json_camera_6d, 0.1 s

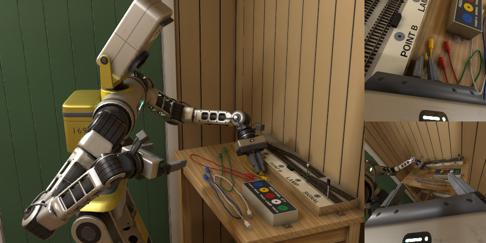R -46 92 1442, 62 -12 78, 76 33 -56, 110. L 285 176 1935, 30 89 -35, -91 16 -37, 11. Base. Camera 872, -3 -94 -35
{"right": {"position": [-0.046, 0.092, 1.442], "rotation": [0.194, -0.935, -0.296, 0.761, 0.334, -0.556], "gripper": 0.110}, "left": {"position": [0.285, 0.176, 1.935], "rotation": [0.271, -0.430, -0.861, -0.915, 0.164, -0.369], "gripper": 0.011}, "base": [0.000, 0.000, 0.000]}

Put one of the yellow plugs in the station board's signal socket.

{"right": {"position": [-0.045, 0.092, 1.442], "rotation": [0.194, -0.935, -0.296, 0.761, 0.334, -0.556], "gripper": 0.110}, "left": {"position": [0.285, 0.177, 1.936], "rotation": [0.272, -0.427, -0.863, -0.914, 0.166, -0.371], "gripper": 0.000}, "base": [0.000, 0.000, 0.000]}
